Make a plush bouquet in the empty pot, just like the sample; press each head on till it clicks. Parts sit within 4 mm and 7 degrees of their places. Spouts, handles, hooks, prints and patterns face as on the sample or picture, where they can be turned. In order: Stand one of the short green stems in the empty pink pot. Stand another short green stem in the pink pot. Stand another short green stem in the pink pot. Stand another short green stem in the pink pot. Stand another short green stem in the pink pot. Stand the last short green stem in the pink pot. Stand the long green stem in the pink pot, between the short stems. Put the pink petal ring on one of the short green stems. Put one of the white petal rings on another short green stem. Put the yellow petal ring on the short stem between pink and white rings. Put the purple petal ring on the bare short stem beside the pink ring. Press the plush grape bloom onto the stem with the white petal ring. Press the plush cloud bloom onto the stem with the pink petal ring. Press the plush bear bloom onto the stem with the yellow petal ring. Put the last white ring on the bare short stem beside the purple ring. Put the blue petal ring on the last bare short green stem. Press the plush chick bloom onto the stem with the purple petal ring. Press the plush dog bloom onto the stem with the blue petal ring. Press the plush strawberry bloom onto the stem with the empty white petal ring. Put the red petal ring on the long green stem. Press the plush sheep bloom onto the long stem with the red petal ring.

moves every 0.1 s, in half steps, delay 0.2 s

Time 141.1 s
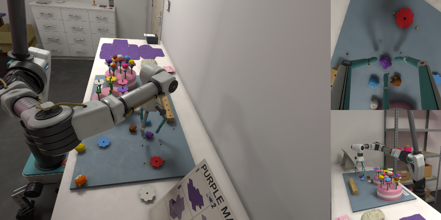C538 R492652403500600499401500485061t500463700i532519699m468518699e437582333

R499512502
hold
R499500502
hold
hold
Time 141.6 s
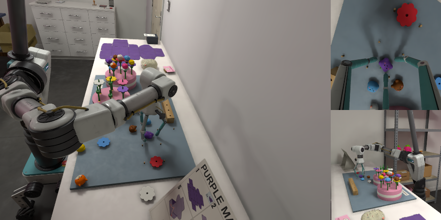C538 R492655403500600499401500486061t500463700i532519699m468518699e437583333

hold
Rt500503500i498499500m502499500
Rt500509500i493496500m507496500
Rt500512500i490494500m510494500
Rt500512500i490494500m510494500
Rt500512500i490494500m510494500
Rt500502500i499500500m502499500
Rt500507497i493496497m509494496
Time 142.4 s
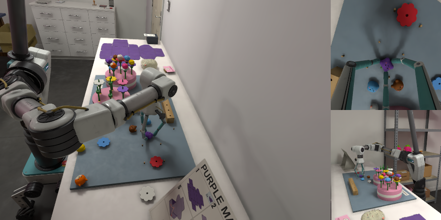C538 R492655403500600499401500486038t500475700i521512700m477514700e437583333

Rt500512495i487492495m516490494
hold
Rt500510497m515490495
Ri487493496
hold
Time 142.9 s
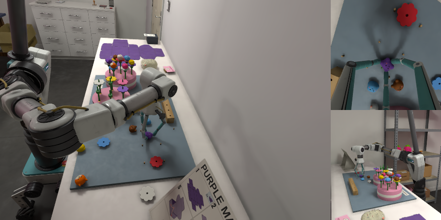C538 R492655403500600499401500486036t500476699i520512699m478514699e437583333

R496494502
R495472503
R488446508500502500500
R470418524500508500500
R445406543500516500500
R424406559500526500500e496452515
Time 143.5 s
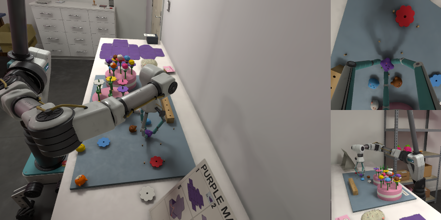C538 R490648404500600500401500487036t500476699i520512699m478514699e437581333

R410414569500532500500e496450520
R404420574500538500500e497446523
R401426577500542500500
R403428578502544501500
R401426577502546501500
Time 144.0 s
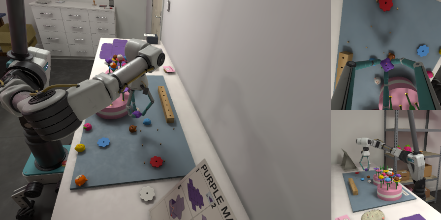C538 R472629419501600500401501513036t500476699i520512699m478514699e437570338

R401428577500548503500i487494496m514489495
R401428577499548502500
R400428576499548502500e491432552
R400428576500548500500
R400426576502546501500
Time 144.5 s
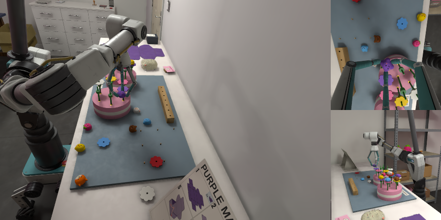C538 R453616434500600499409501542036t500476699i520512699m477513699e437557348

R401428577502544501500
R400432579502540501500
R400444579502536501500
R405484572500530500500
R418528562500524500500e491468552
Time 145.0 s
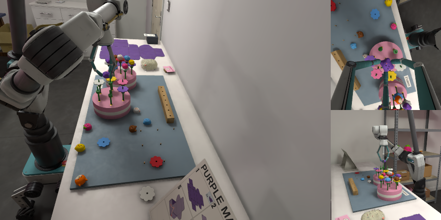C538 R433602450500600500426500568036t500476699i520512699m477513699e432542362

R445560543500516500500e503490534
R470568524e511506514
R488548508
R496526502502500501500m516491495
hold
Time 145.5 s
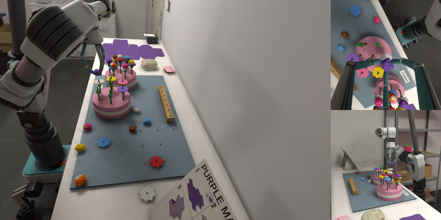C538 R422611458501600499435501576036t500476699i520512699m477513699e432538370

hold
hold
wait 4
R499500502
R500504503500496500500
R502508501500494500500
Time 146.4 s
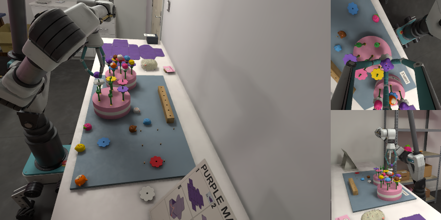C538 R422612458500600500435500576036t500476699i520512699m478514699e432539370

R503512503500494500500
R502512501500494500500
R500512503
R499514502
R499514502
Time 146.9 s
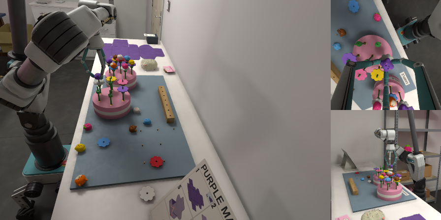C538 R423615458500600500432500573036t500476699i520512699m478514699e434540370

R497514500
R499512502
R496512502
R497514503
R496514502
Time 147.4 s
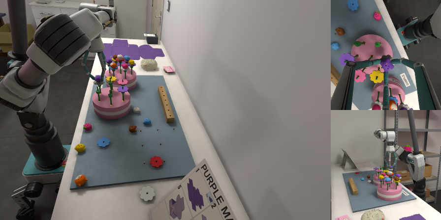C538 R423618458500600500432500573036t500476699i520512699m478514699e435541370

R499514502
R499512502i486493496m517489494
Rt500512497i484492495m519487493
Rt500514497i483491495m521486493
Ri482491494
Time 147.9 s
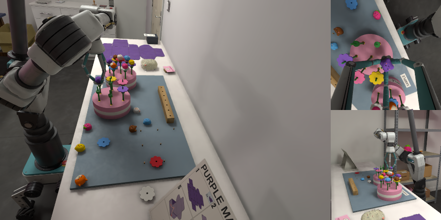C538 R423619458500600500432500573036t500476699i520512698m478513699e435542370

R499498502
Rt500515496
hold
hold
hold
hold
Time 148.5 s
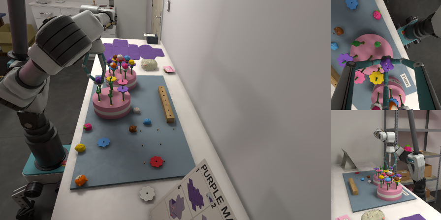C538 R423619458500600500432500573036t500476699i520512698m477513699e435542370

R497502500t500510498i488494497m514491496
Rt500502499i497499499m503498499
Rt500499500i501500500m499500500
Rt500499500i501501500m499501500
Rt500498500i502501500m499501500
Rt500498500i502501500m498501500
Rt500493500i507504500m494503500
Rt500493501i507504501
Ri506503501m497502501
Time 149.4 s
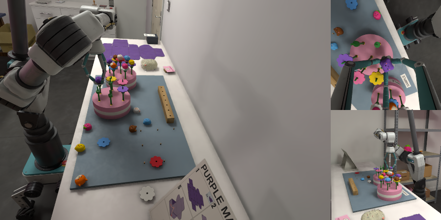C538 R423620458500600500432500573045t500471699i523514698m473515699e435542370

Ri503501501
Rt500499500
Ri501500500
R497490500
R497466500
R504440498500498500500
R526418487500488500500
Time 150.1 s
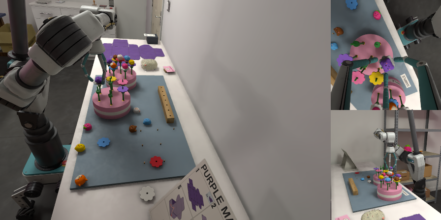C538 R423618458500600500431500573056t500466700i530517699m470517700e435541370

R554418474500474500500
R587448460500456500500
R607486448498444499500
R619518442498434499500e533568450
R620532441498428499500e530570450
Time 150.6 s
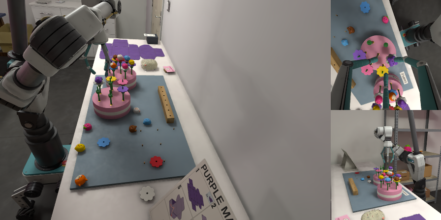C538 R436606452500600501418499557056t500465700i530517699m470517700e436545364

R620536441498422499500
R619538442498418499500
R621538443500416497500
R619540442500414497500
R616544442500416497500
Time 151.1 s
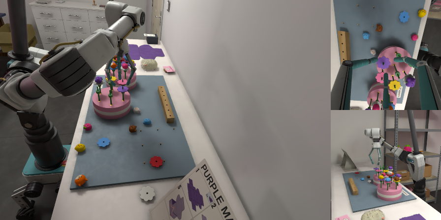C538 R459612441499600500401499512056t500465700i530517699m470517700e442559355

R611554446500420497500e513552477
R597574453500426497500e515554479
R580594462500434497500
R553614473500444497500
R530622486500458497500
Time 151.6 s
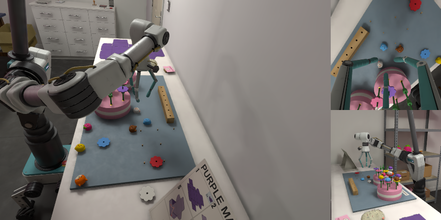C538 R482624429500600500410500456056t500465700i530517699m470517700e445571350

R509608495500474497500
R500584500
R499548502
hold
R499502502500500500500
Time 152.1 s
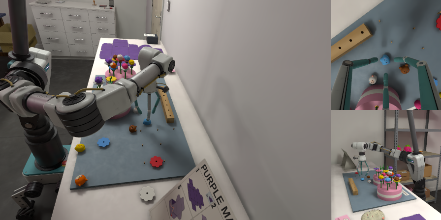C538 R488647426500600500423500436056t500465700i530517699m470517700e447582347

hold
hold
hold
hold
R497506503
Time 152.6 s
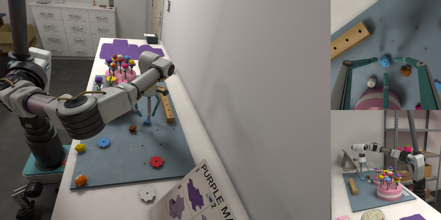C538 R488648426500600500423500436056t500465700i530517699m470517700e447582347

R497516503
R497526503
R497530503e501510498
R497526503
R499520502500500500500
hold
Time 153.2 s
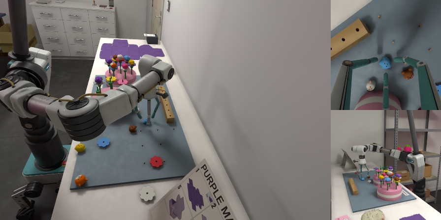C538 R488653426500600500423500436056t500465700i530517699m470517700e448583347

hold
hold
R496498502
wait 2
Rt500506500i495497500m505497500
Rt500512500i490494500m510494500
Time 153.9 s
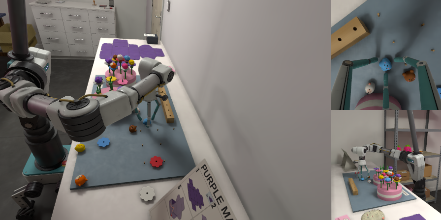C538 R488655426500600500423500436056t500465700i530517699m470517700e448584347

Rt500513500i490494500m511494500
Rt500513500i490494500m511494500
Rt500503499i497499499m503498499
Rt500507497i490495497m510493496
Rt500513494i483490493m518488492
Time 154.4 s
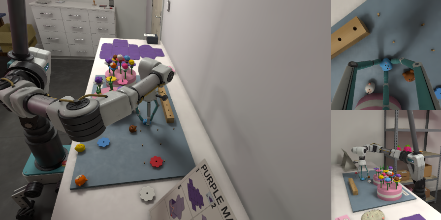C538 R488655426500600500423500436033t500478701i520512700m480513701e448584347

Rt500511496i487492495m515490494
Rt500510497
hold
R499482502
R499456502500502500500
R497422503500516500500
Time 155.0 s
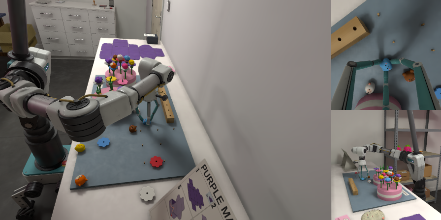C538 R488655426500600500423500436032t500478699i519511699m480512699e448584347

R493390505500538500500
R486374514500562500500
R473370527500582500500e493432528
R456384544499594502500
R441404557499600502500t500511497i486493495m515490494
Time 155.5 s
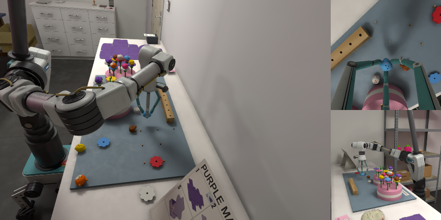C538 R487637427500600501411500455032t500478699i519511699m480512699e446575349

R430426570499602502500t500512497i484492495m517489494
R423442576500602500500t500514496i482490494m520487493
R416452584500602500500t500515496i481489493m521487492e492442551
R411456590500600500500e492440558
R406456594500592500500
